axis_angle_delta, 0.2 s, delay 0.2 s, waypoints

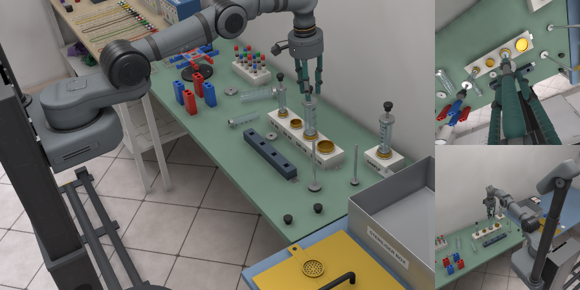R 744 -67 216, 3 -2 -100, 24 -97 3, 40. Base. Camera -49 -1159 1069, 31 73 -60, 87 -47 -13

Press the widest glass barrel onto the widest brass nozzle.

position: -0.1 0.4 4.9; rotation: 0.05 -0.06 -1.00 10.9; gripper: 9.0
base: 0.0 0.0 0.0
